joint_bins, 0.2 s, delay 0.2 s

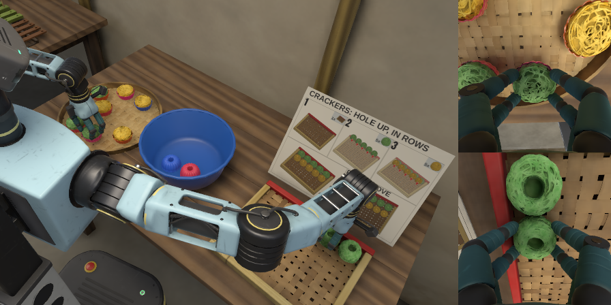R joints 21 96 -39 68 -78 75 -10, 343 -665 44, 0 0 -100, -96 28 0, 39, tips 19 -27 131, 19 28 131, -19 28 131, -19 -27 131. L joints 92 51 -101 126 -94 80 -29, 369 142 57, 0 -2 -100, -26 -97 2, 37, tips 19 26 131, 19 -27 131, -19 -27 131, -19 27 131. Torso joints 596. Base. Camera -223 -549 908, 62 22 -75, 40 -91 6

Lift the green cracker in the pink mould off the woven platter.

134 137 129 131 149 142 123 131 128 127 128 128 128 128 128 128 128 128 127 128 124 137 138 127 143 115 119 51 128 128 128 128 128 128 128 128 128 128 128 128 128 128 128 128
